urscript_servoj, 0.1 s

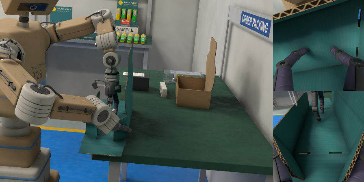R joints 76 56 -88 103 -30 34 151, 386 -123 818, -4 91 -40, 99 -1 -14, 126, tips 0 -86 138, 0 85 139. L joints 115 -1 -110 93 -68 15 81, 393 50 799, 7 -3 -100, 24 97 -1, 52, tips 0 36 146, 0 -33 147. Torso joints 352. Base. Camera 488 -1576 1347, 0 97 -26, 100 2 8
servoj([1.3183, 0.9800, -1.5359, 1.7930, -0.5278, 0.6000, 2.6390]) # right
rq_move(0) # right
set_thumb([0.000, -0.086, 0.138]) # right
set_index([0.000, 0.085, 0.139]) # right
servoj([2.0135, -0.0184, -1.9144, 1.6250, -1.1792, 0.2674, 1.4119]) # left
rq_move(149) # left
set_thumb([0.000, 0.036, 0.146]) # left
set_index([0.000, -0.033, 0.147]) # left
set_torso([0.352])
set_base([0.000, 0.000, 0.0000])

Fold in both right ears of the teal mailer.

servoj([1.3205, 0.9819, -1.5345, 1.7957, -0.5292, 0.5967, 2.6437]) # right
set_thumb([0.000, -0.088, 0.137]) # right
set_index([0.000, 0.086, 0.139]) # right
servoj([2.0048, -0.0312, -1.9213, 1.6172, -1.1803, 0.2643, 1.4191]) # left
rq_move(126) # left
set_index([0.000, -0.044, 0.148]) # left
set_base([0.000, 0.000, 0.0002])
